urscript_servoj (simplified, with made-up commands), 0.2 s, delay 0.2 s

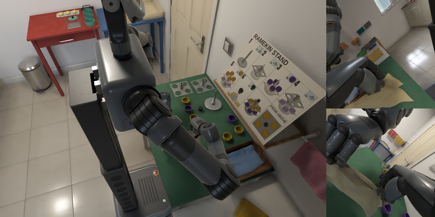R joints 39 53 -87 96 -66 18 98, 360 -14 155, 7 17 -98, -1 99 17, 0, tips 17 44 121, 24 57 124, 6 56 123, -13 52 121. L joints 32 54 -105 122 0 -18 25, 205 -14 149, 0 -16 -99, 1 99 -16, 0, tips 17 -43 121, 24 -57 124, 6 -58 124, -13 -52 121. Torso joints 921. Base. Camera 5 -607 1148, 18 62 -77, 95 -30 -1
right: servoj([0.6738, 0.9237, -1.5225, 1.6756, -1.1563, 0.3065, 1.7151])
right: rq_move(255)
right: set_thumb([0.017, 0.044, 0.121])
right: set_index([0.024, 0.057, 0.124])
right: set_middle([0.006, 0.056, 0.123])
right: set_ring([-0.013, 0.052, 0.121])
left: servoj([0.5563, 0.9365, -1.8261, 2.1219, 0.0015, -0.3214, 0.4413])
left: rq_move(255)
left: set_thumb([0.017, -0.043, 0.121])
left: set_index([0.024, -0.057, 0.124])
left: set_middle([0.006, -0.058, 0.124])
left: set_ring([-0.013, -0.052, 0.121])
set_torso([0.921])
set_base([0.000, 0.000, 0.0000])

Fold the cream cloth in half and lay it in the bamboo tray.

right: servoj([0.4724, 1.0468, -1.3125, 1.7157, -0.9849, 0.4234, 1.4199])
right: set_thumb([0.021, 0.065, 0.110])
right: set_index([0.023, 0.041, 0.118])
right: set_middle([0.006, 0.051, 0.121])
left: servoj([0.5662, 0.8169, -1.7791, 2.0886, 0.0307, -0.3522, 0.4631])
left: set_thumb([0.021, -0.066, 0.110])
left: set_index([0.023, -0.041, 0.117])
left: set_middle([0.006, -0.050, 0.121])
left: set_ring([-0.013, -0.053, 0.121])
set_base([0.000, 0.000, 0.0002])
